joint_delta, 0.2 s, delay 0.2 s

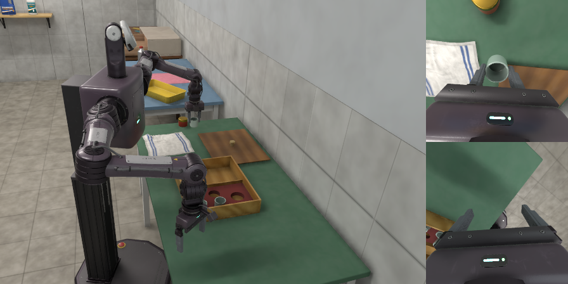R joints 100 79 -108 103 -81 0 -36, 416 -420 160, 0 0 -100, -50 -86 0, 110. L joints 75 99 -98 80 -67 6 5, 281 647 95, 0 0 -100, 92 40 0, 49. Torso joints 780. Base. Camera 529 -1316 1027, -6 88 -48, 100 9 5

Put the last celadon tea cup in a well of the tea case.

R500499500499499501500500 L561524535679414440684490 B500500500
